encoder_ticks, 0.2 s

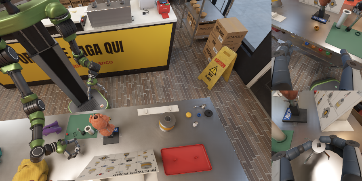R joints 16 36 58 56 -107 8, 735 -211 875, 60 57 -56, 76 -61 20, 20, tips 0 -18 128, 12 15 129, -12 23 131. L joints 3 -21 134 54 -81 59, 466 118 913, 76 -21 -61, -26 -97 1, 126, tips 0 75 145, 12 -74 146, -12 -74 146. Torso joints 569. Base. Camera 1184 22 1830, -47 32 -82, 65 75 -8
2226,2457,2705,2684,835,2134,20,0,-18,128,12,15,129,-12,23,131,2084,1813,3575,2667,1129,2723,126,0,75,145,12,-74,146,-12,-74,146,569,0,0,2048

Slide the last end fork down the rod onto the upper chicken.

2226,2456,2718,2687,828,2144,21,0,-19,128,12,17,129,-12,18,129,2084,1813,3574,2667,1129,2724,126,0,75,145,12,-74,146,-12,-74,146,569,0,0,2048
